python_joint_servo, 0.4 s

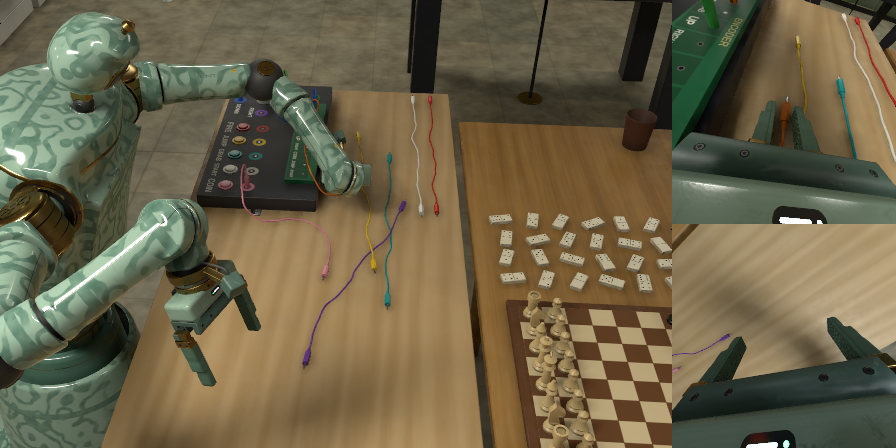R joints 134 82 -87 115 -137 128 -173, 489 -444 993, 32 -13 -94, -38 -92 -1, 110. L joints 107 26 -118 76 113 -140 16, 618 362 775, 1 86 -50, 100 -1 1, 23. Torso joints 156. Base. Camera 692 -1248 1840, -5 80 -60, 100 7 1
right.servo_j([2.331, 1.436, -1.513, 2.001, -2.393, 2.235, -3.014])
right.gripper.move(0.110)
left.servo_j([1.868, 0.452, -2.062, 1.322, 1.967, -2.452, 0.272])
left.gripper.move(0.023)
torso.move(0.156)
base.move(0.000, 0.000, 0.000)

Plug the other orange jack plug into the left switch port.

left.servo_j([1.865, 0.450, -2.060, 1.317, 1.964, -2.450, 0.267])
left.gripper.move(0.000)
